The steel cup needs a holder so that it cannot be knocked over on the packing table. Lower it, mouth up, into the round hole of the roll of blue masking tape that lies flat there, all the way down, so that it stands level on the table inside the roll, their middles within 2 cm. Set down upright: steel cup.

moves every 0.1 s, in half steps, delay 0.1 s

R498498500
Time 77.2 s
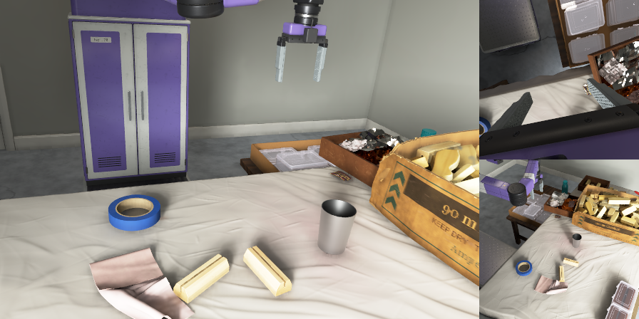C524 R545558524500600500594500533110e477503473

R500500488
R500504466498500498500
R503510440496498498500
R505516416494498498500
R507520402492498496500e460502483
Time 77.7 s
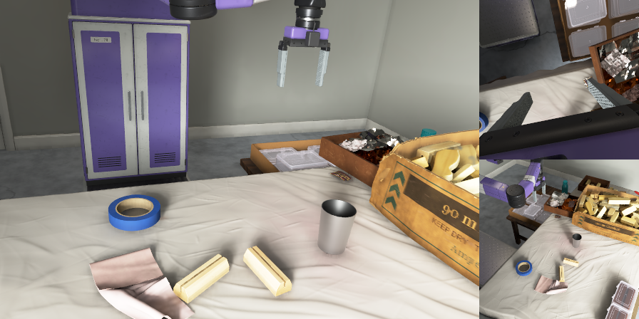C524 R545561514501600498594500534110e474504472

R505522396490496496500e460496483
R506520392488496496500e462498485
R508520392488496496500e464502487
R508520394488496494500e468500490
R508520392488498494500
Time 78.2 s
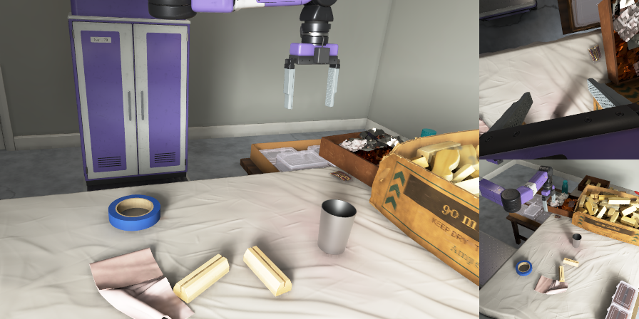C524 R548567484505599489593500537110e464504468

R508520392488498494500
R508522394486496494500e484504496
R507522396486496494500e490504498
R508524394488496494500e490506498
R508528394488496496500
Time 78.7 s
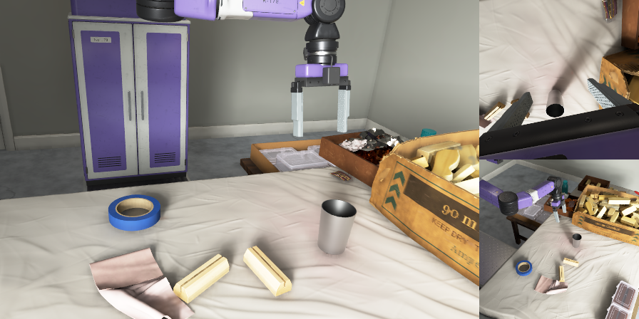C524 R550574454510597479592500540110e458506466

R509528396488496496500
R511532404490498494500
R511538410492498494500e516516506
R511536430492498496500
R509528458
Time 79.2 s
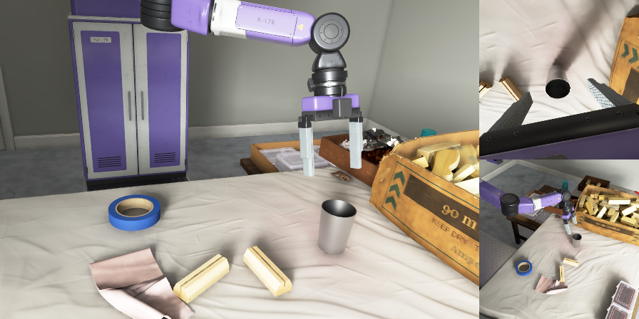C524 R552584427514595471590500543110e460510468

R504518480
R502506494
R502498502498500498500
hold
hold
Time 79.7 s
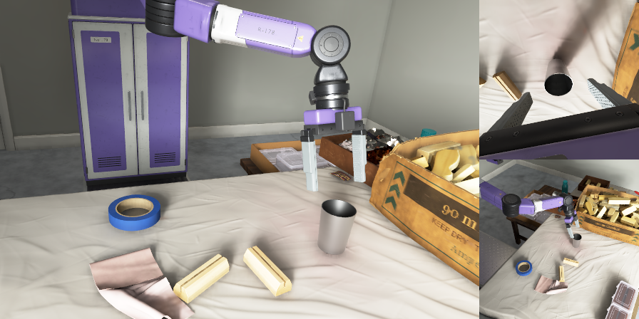C524 R553588423515594469590500543110e463513469

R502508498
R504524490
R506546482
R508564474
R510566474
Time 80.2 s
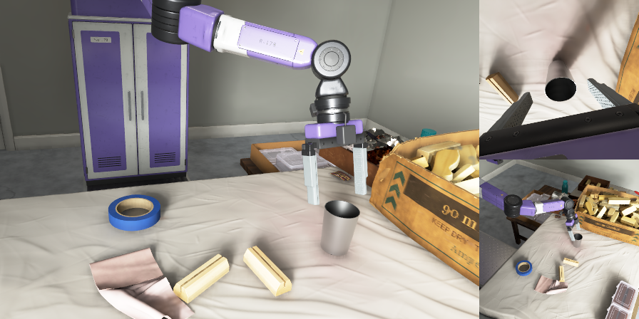C524 R555596419515594469590500543110e465516470

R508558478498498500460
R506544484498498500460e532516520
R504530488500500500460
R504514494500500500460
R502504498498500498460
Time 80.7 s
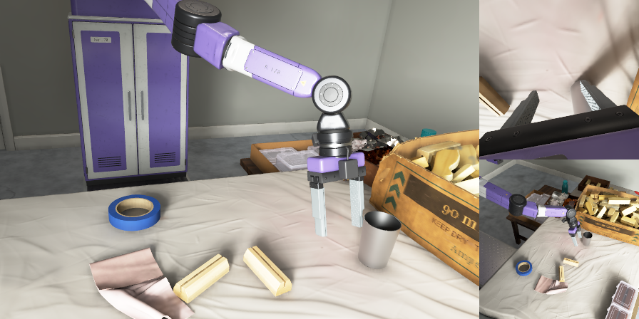C524 R557610415514594470590500544072e476523477

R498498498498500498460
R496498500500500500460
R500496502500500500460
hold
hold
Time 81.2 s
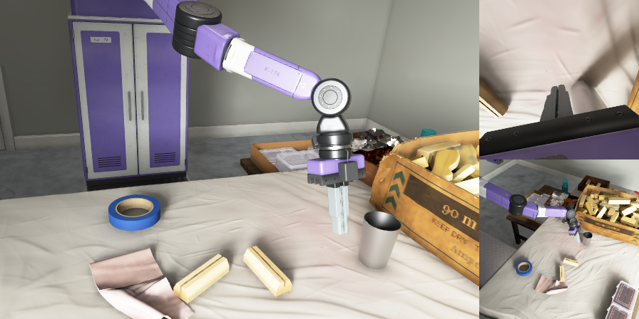C524 R557611414515594469590500544000e476523477

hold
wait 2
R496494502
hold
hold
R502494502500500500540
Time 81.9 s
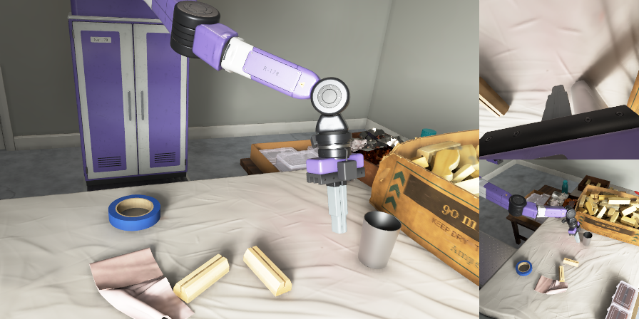C524 R557610414515594469590500544000e475523477

R502480502496498498500
R502464504492494494540
R502450504486488492540
R506442506482484488540
R514444504480484488540e448482477
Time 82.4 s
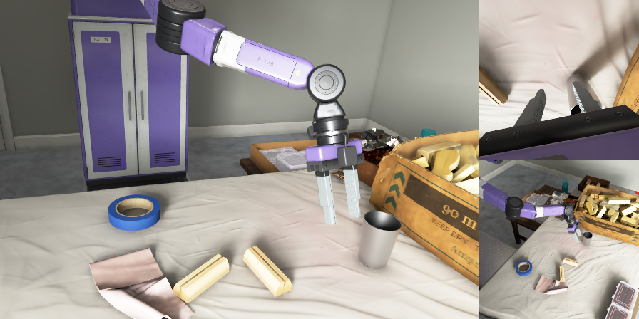C524 R558602415522590463587500550065e467521473

R524450500480484488535e468482486
R542462495480484486500e492496496
R550476489482486488500e510502504
R544488493486488492500
R530494492490492494500
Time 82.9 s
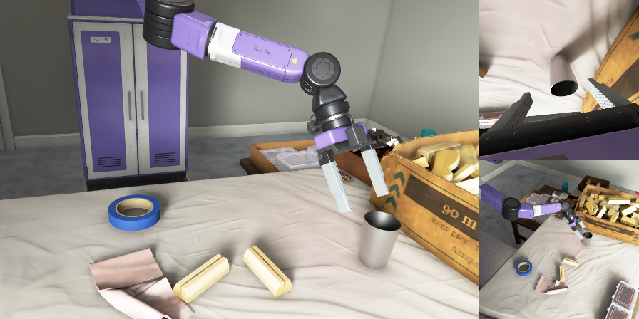C524 R568592414538579452579500562110e461519470

R516498496
hold
hold
hold
R504508492
R510522484
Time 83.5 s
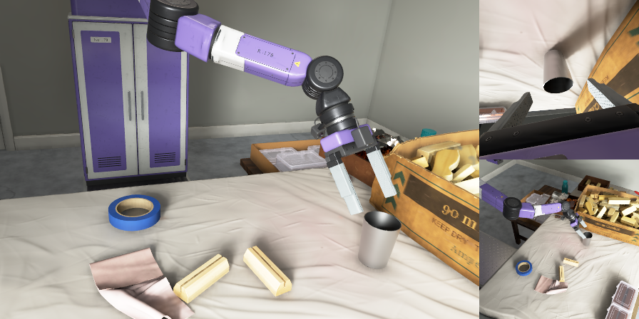C524 R571592413541577450577500564110e463520471

R516536476
R522544468500500498500
R522542472
R516532476498500498460
R512522482498500500460
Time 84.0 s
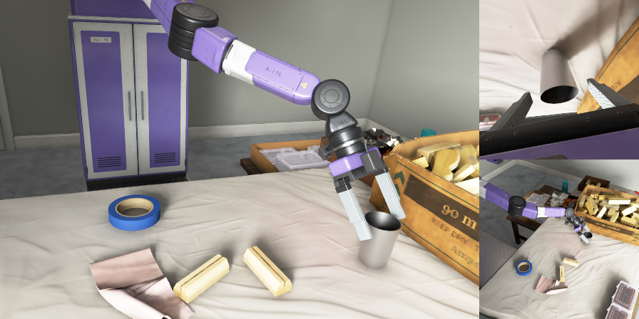C524 R576603406541577451577499564110e475525478

R510516488498500500460
R506506494500502500460
R500500498500502500460
R498496500498500500460
R498496502498500500490
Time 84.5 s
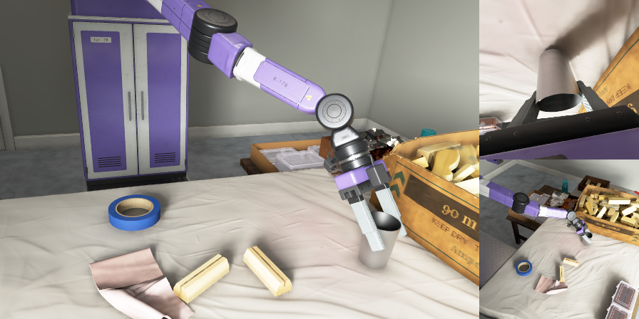C524 R578607403541577450578500563068e484527484

R498496500500500500490
R500496500500500500490
hold
R498496502500500498500
hold
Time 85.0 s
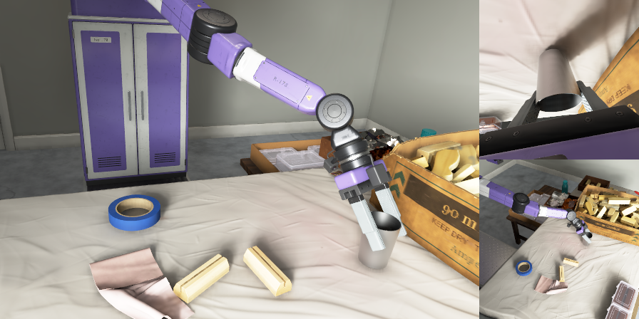C524 R578607403541576450578500563068e484527484

hold
R500476500
R496452502
R476434506e439462451
R452428509
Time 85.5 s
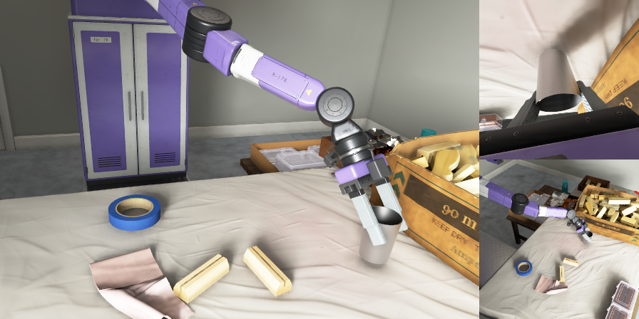C524 R578603403541576450578500563068e480525480

R424444515
R406468523
R396484522e374494468
R394494524e382494478
R392498524502500502500
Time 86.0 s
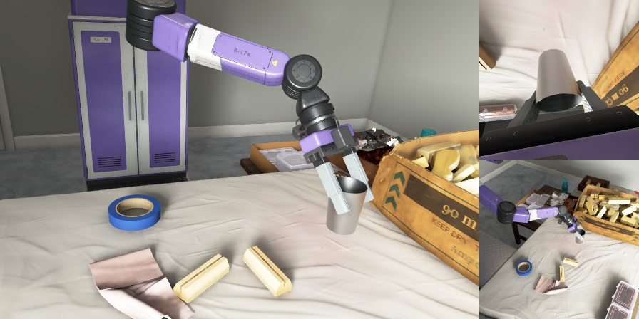C524 R557591408541576450578500563068e449519467

R392498524
R394498522e392498504
R394498522
R394498524
R394500524e396496524
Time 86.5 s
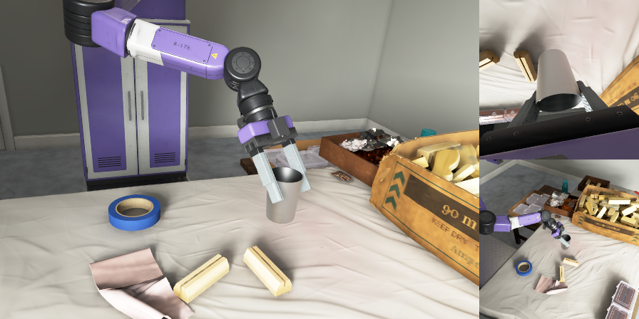C524 R527591414541576450578500563068e418520467

R392500524e398492531
R392498522e399490537
R394496522e405486541
R394498524
R394498524
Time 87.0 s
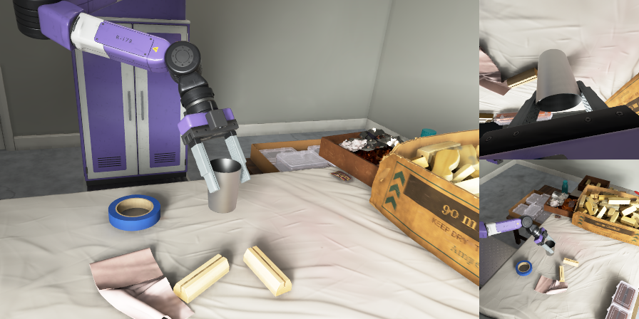C524 R497591421541576450578500563068e389518477

R394498522e413476557
R394498522
R396498524
R400506523
R410514521500498502500e443468557
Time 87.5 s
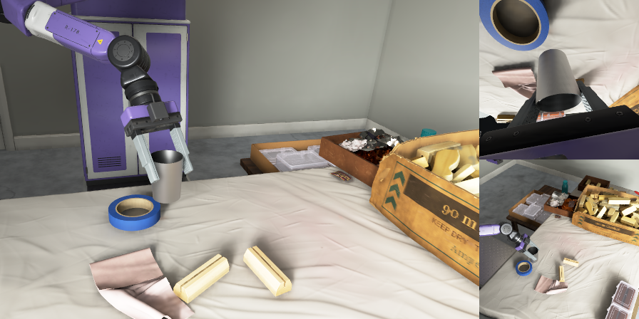C524 R467591427541576450578500563068e365512494

R436520515e467482538
R464524507
R486516502
hold
R500498502
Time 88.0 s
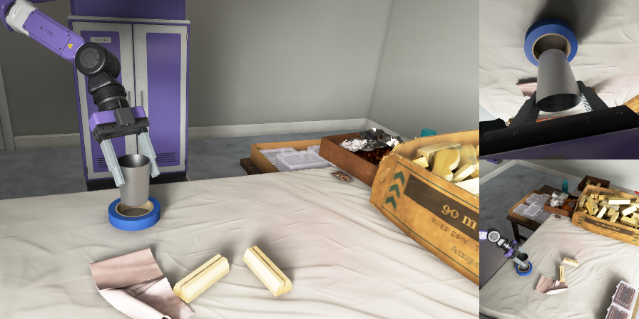C524 R452596431541577450577500564068e357510504

hold
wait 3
R504498500
hold
hold
hold
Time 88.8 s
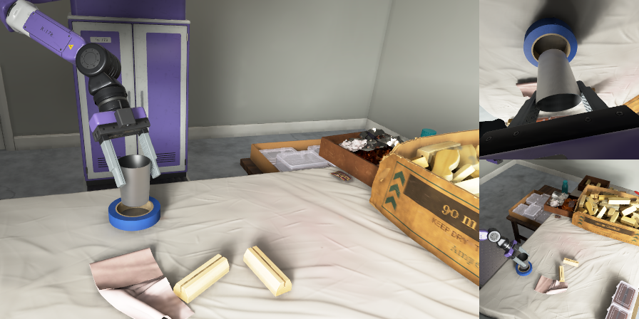C524 R453596431541577450577501564068e357510503

R500508504
R498522506
R498528506
R498528502
R500526502
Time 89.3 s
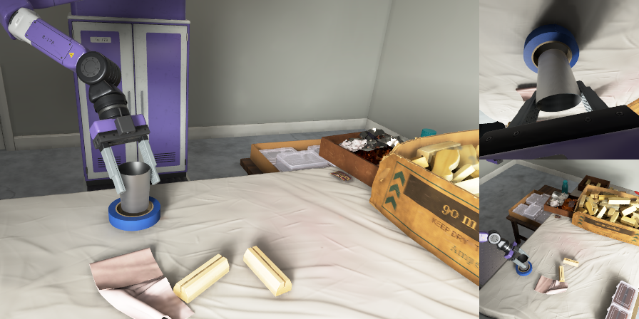C524 R452602431541577450577500564068e357514504

R500524502
R500518502
R500512502
R500504500
hold
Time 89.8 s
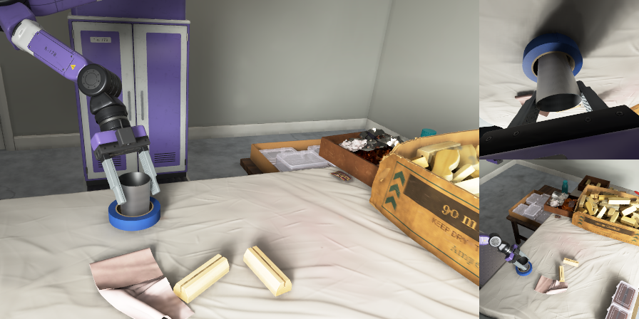C524 R452607431541577450577500564068e358520505

hold
R502498500500500500524
hold
hold
R500498502
hold
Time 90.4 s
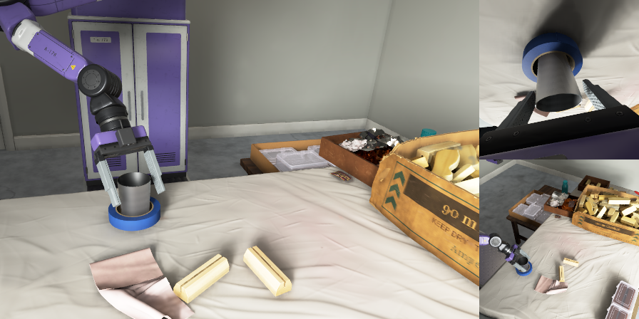C524 R452607431541577451577500564092e358520505

hold
R498488502500500500518
R494472508
R490450514
R484428520e478440512
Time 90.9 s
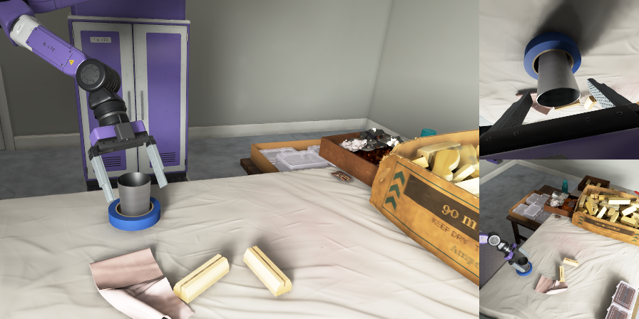C524 R451603433541577451577500564110e357518506

R482418524e474424516
R482416524e476422520
R486430520e484432516
R490450514
R494470508
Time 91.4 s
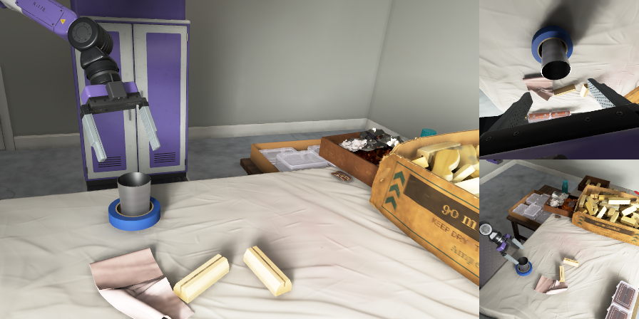C524 R447583438541577450577500564110e351499510

hold
R502496502
hold
hold
hold
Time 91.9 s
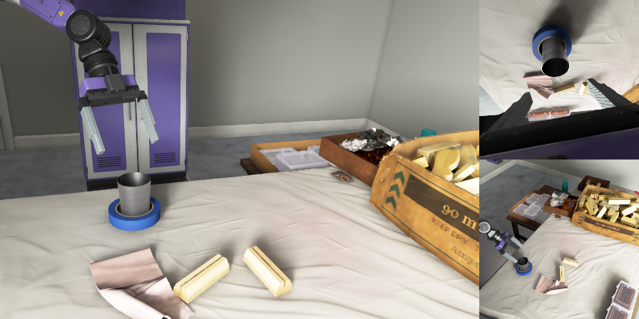C524 R446581439541577451577500564110e350495512

hold
hold
hold
hold
hold
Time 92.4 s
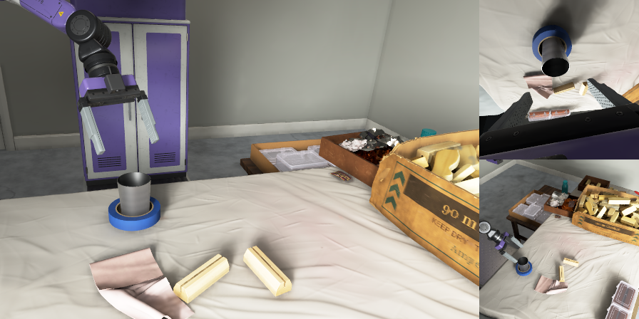C524 R446581439541577451577500564110e350495512

done
